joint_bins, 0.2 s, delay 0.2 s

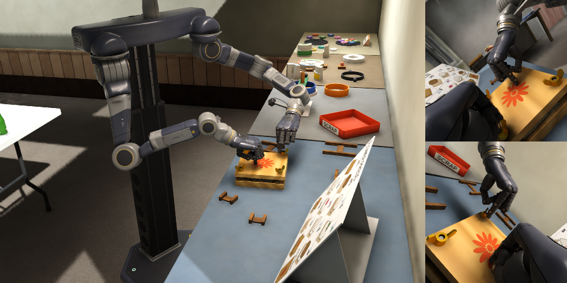R joints 14 24 -63 95 21 -53 2, 439 117 919, 16 21 -96, 59 76 26, 0, tips 21 44 80, 17 48 124, 6 44 75, -10 40 66, -22 38 60. L joints 77 63 -98 85 120 -57 -80, 461 230 937, 13 -32 -94, -35 87 -35, 0, tips 21 -44 80, 17 -49 125, 6 -44 74, -10 -40 67, -22 -39 60. Torso joints 647. Base. Camera 1378 -848 1658, -70 57 -44, 65 76 -5

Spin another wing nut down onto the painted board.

128 128 128 128 128 128 128 0 128 128 128 128 128 128 128 128 128 128 128 128 128 128 128 127 128 134 116 131 117 120 0 128 128 128 128 128 128 128 128 128 128 128 128 128 128 128 128 128 128 128
